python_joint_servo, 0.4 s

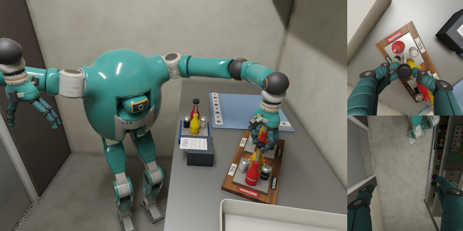R joints 116 126 -59 130 126 -107 -22, 271 -387 286, 0 0 -100, 50 87 0, 126, tips 0 -75 146, 12 74 147, -12 74 147. L joints 106 63 -63 67 -89 102 -150, 615 301 181, 0 0 -100, -100 -3 0, 24, tips 0 22 145, 12 -20 147, -12 -19 146. Torso joints 410. Base. Camera 1045 -288 707, -75 41 -53, 48 88 0
right.servo_j([2.025, 2.194, -1.032, 2.264, 2.206, -1.871, -0.380])
right.gripper.move(0.126)
right.move_thumb(0.000, -0.075, 0.146)
right.move_index(0.012, 0.074, 0.147)
right.move_middle(-0.012, 0.074, 0.147)
left.servo_j([1.855, 1.098, -1.094, 1.164, -1.547, 1.783, -2.611])
left.gripper.move(0.024)
left.move_thumb(0.000, 0.022, 0.145)
left.move_index(0.012, -0.020, 0.147)
left.move_middle(-0.012, -0.019, 0.146)
torso.move(0.410)
base.move(0.000, 0.000, 0.000)

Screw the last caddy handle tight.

left.servo_j([1.854, 1.097, -1.095, 1.164, -1.547, 1.783, -2.595])
left.gripper.move(0.034)
left.move_thumb(0.000, 0.025, 0.145)
left.move_index(0.012, -0.025, 0.147)
left.move_middle(-0.012, -0.024, 0.146)
